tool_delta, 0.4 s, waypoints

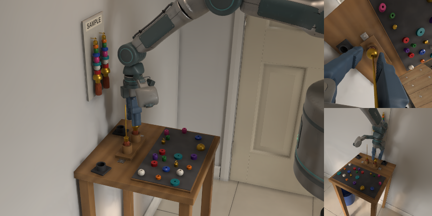R -85 713 1288, 4 99 -11, 36 -12 -93, 39. Base. Camera 1609, 0 45 89, 100 -1 0

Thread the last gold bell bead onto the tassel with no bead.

R502500499500500500505 B500500500
